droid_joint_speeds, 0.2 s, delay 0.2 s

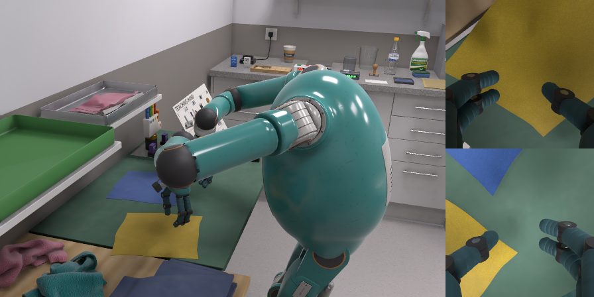R joints 78 30 -70 112 -117 95 41, 375 1 91, 14 0 -99, -58 -81 -8, 44, tips 0 -32 146, 12 29 147, -12 29 147. L joints 66 72 -69 131 -112 78 42, 360 221 84, 12 -1 -99, 82 -56 10, 46, tips 0 33 145, 12 -30 146, -12 -30 146. Torso joints 469. Base. Camera -131 1350 776, 27 -89 -36, -95 -31 3

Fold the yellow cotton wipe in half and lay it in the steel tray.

[0.05, -0.20, 0.10, -0.36, 0.03, 0.01, 0.29, 0.62, 0.000, 0.000, 0.000, 0.000, 0.000, 0.000, 0.000, 0.000, 0.000, -0.03, 0.06, 0.10, -0.12, 0.13, 0.01, 0.38, 0.62, 0.000, 0.000, 0.000, 0.000, 0.000, 0.000, 0.000, 0.000, 0.000, 0.000, 0.000, 0.000, 0.00]
